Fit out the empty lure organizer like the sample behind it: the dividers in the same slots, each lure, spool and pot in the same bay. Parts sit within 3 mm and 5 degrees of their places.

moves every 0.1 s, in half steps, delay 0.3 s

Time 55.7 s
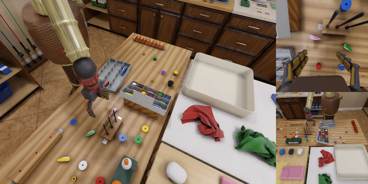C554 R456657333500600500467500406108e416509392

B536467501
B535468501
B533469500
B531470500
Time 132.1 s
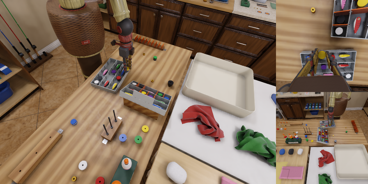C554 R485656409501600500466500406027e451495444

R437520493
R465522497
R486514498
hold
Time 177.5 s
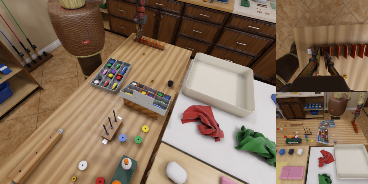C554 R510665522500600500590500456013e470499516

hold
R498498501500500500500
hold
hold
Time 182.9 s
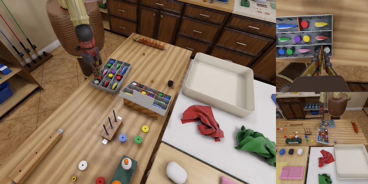C554 R441657395500600500466500406002e423493433

R498506501
R498508501
R498508501
R497510502
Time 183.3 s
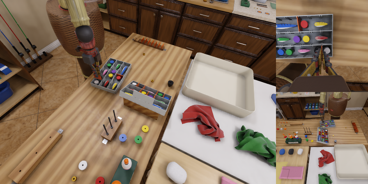C554 R441659395500600500466500406002e423494433

R498496501
hold
hold
hold
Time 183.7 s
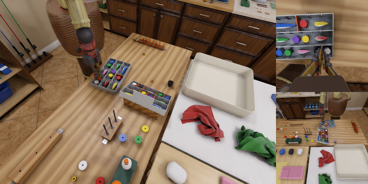C554 R441661395500600500466500406002e424495432

hold
hold
R498486501
R498476501
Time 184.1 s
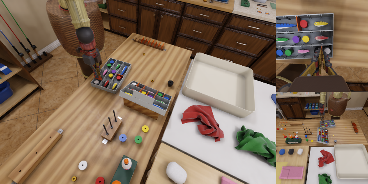C554 R442660395500600500466500406002e423495432

R498478501
hold
hold
hold
hold
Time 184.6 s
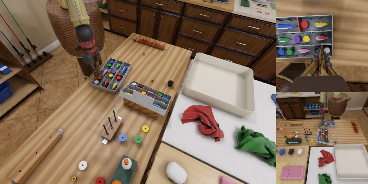C554 R442657395500600500466500406002e423493433

R496500501
R496502501
R496504501
R497506500
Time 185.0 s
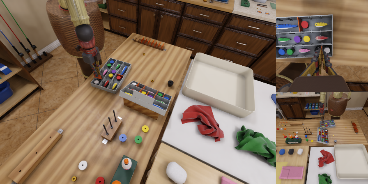C554 R442657395500600500466500406002e423493433

R498508501
R498508501
R497508502
R497508502
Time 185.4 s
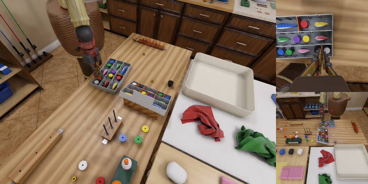C554 R441659395500600500466500406002e423494433

R497510502
R498510501
R498508501
R498508501
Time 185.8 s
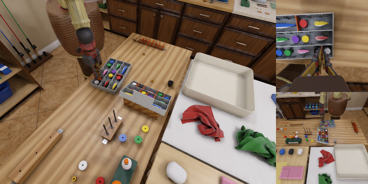C554 R441661395500600500466500406002e424495432

R498508501
R497510500
R498508501
R497506502500500500510
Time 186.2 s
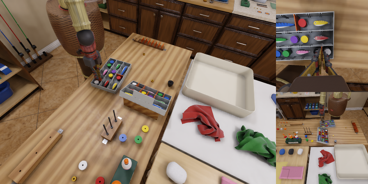C554 R441663395500600500466500406002e424497430

R498500501500500500507
hold
hold
hold
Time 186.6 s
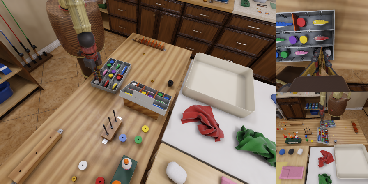C554 R441666395500600500466500406002e425499429

hold
hold
hold
hold
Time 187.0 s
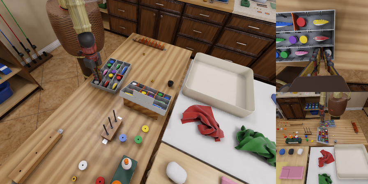C554 R441666395500600500466500406013e425499429

hold
hold
R497482502
R499468506
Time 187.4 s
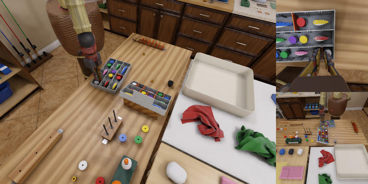C554 R441666395500600500466500406013e425499429

R513462523500496500500
R526468551500490500500
R545476579500482500500
R558484599500476500500
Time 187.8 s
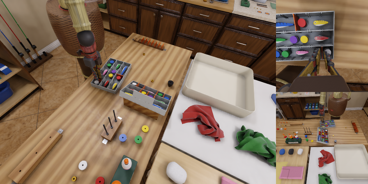C554 R442663395500600500466500406013e424497431

R565492609500470500500
R565496609502466499500
R564498607502462499500
R563498606502460499500
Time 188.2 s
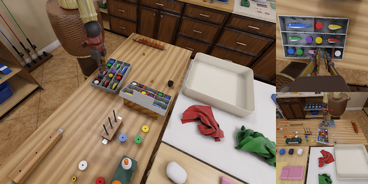C554 R448659406500600500475500403013e430491440

R561498607502456499500
R561498607502454499500
R561498607502454499500
R563496606502454499500
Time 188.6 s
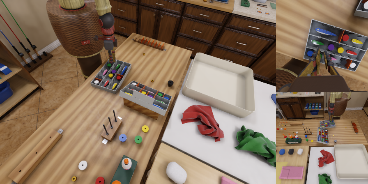C554 R463658431499600499502499400013e441489453

R561496604502454499500
R561498604503454498500
R563498603503454498500
R564498604502454499500
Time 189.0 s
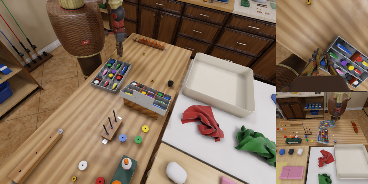C554 R476658452499600499533499406013e451489467

R563498606503454500500
R562498608503458500500
R565496609503460498500
R565498609502462499500
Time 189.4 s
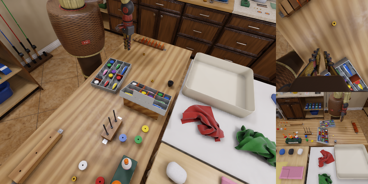C554 R489658473500600499561499421013e459489482

R565498609502466499500
R564498607502470499500
R559500598503478498500
R550502583504484499500
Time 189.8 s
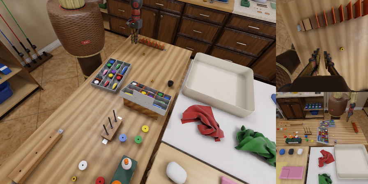C554 R502658494500600499581500441013e465491497

R535506559
R521506537502498499500
R508504517
hold
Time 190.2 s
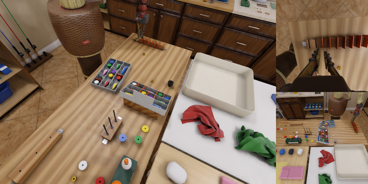C554 R514659514500600499590500456013e469495510

hold
hold
R498512501
R498526501500498500500
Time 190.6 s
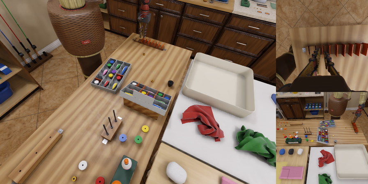C554 R517660519500600500590500456013e471497513

R496528501
R498518501
hold
R496500501
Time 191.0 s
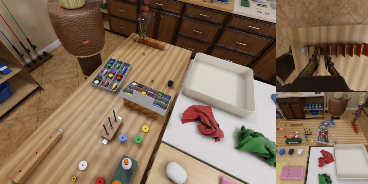C554 R517663519500600500590500457013e472499513

hold
R497498500500500500487
hold
R498498501
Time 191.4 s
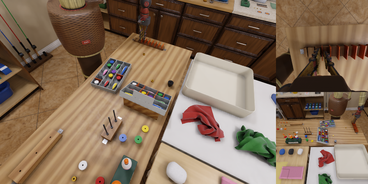C554 R517666519500600500590500457013e474501513

hold
hold
hold
hold
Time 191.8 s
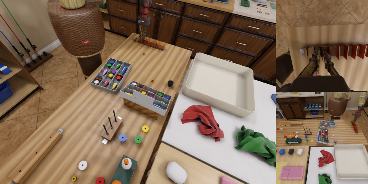C554 R517666519500600500590500457008e474502513

hold
hold
hold
hold
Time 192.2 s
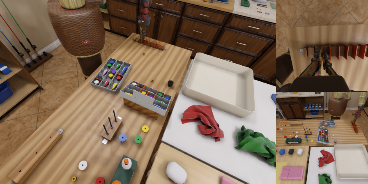C554 R518666519500600500590500457002e474502513

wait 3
R496496501
hold
hold
R496478501
R494460499
R492444489500504500500
R485442471500508500500
R477450440500516500500
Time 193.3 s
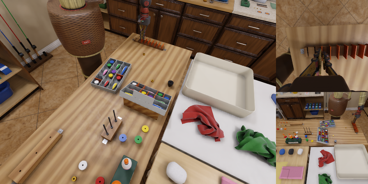C554 R517664519500600500590500457002e473501513

R467464410500524500500
R458480389500532500500
R454488379498536501500
R453496378498542501500
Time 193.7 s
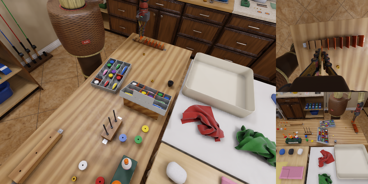C554 R514654511500600500587500450002e467492508

R453498382498546501500
R455498384498548501500
R455496384496548501500
R455498381496550501500
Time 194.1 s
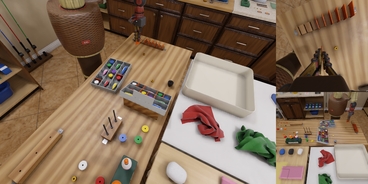C554 R505652486500600501570501429002e463488493

R455498384497552500500
R455498384498554501500
R455498384498552501500
R455498381498550501500
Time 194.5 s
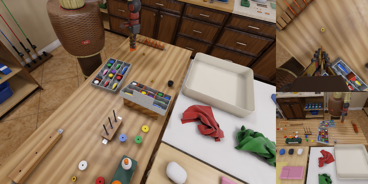C554 R497652462500600501542501409002e458487478

R455498381498548501500
R455496378497548502500
R455498378496544501500
R453498378497540500500
